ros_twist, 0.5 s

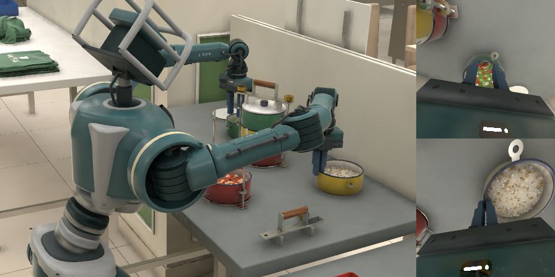R 571 -78 876, 1 -1 -100, 96 -29 1, 6. L 552 349 921, 0 1 -100, -28 96 1, 30. Base. Camera -504 -1372 1584, 45 82 -35, 88 -48 3

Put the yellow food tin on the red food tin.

right_twist: {linear: {x: -0.040, y: 0.009, z: 0.116}, angular: {x: -0.01, y: 0.01, z: 0.07}}
right_gripper: {position: 0.000}
left_twist: {linear: {x: 0.000, y: 0.000, z: 0.000}, angular: {x: 0.00, y: 0.00, z: 0.00}}
left_gripper: {position: 0.030}
cmd_vel: {linear: {x: 0.000, y: 0.000}, angular: {z: 0.000}}
